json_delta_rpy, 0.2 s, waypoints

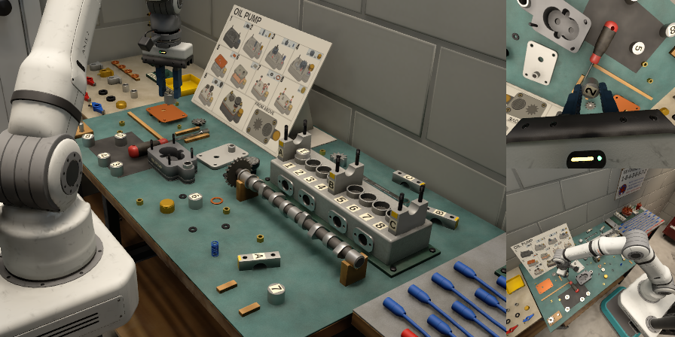R 494 412 143, 0 0 -100, -59 81 0, 29. Base. Camera -136 -857 709, 50 72 -48, 83 -56 1

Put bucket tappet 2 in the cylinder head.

{"arm": {"position": {"x": 21.6, "y": -60.2, "z": 10.8}, "rotation": {"roll": 0.0, "pitch": 0.0, "yaw": 8.5}, "grip": 0.18}, "base": {"forward": 0.1, "left": 0.0, "turn_left": 0.0}}
